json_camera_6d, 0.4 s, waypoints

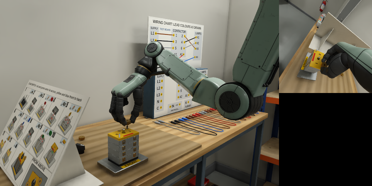R -43 93 800, -2 98 19, -87 7 -49, 17, tips 19 37 148, 31 73 150, 9 73 149, -14 51 68. Base. Camera 399, 2 -98 -19
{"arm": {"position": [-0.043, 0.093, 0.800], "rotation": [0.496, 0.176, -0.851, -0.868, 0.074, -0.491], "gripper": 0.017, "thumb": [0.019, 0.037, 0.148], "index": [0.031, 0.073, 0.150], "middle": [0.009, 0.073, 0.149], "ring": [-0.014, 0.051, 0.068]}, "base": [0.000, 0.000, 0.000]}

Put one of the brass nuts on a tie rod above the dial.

{"arm": {"position": [-0.043, 0.097, 0.801], "rotation": [0.496, 0.174, -0.851, -0.868, 0.083, -0.489], "gripper": 0.002, "thumb": [0.020, 0.050, 0.145], "index": [0.030, 0.067, 0.147], "middle": [0.008, 0.067, 0.147], "ring": [-0.013, 0.051, 0.068]}, "base": [0.000, 0.000, 0.000]}
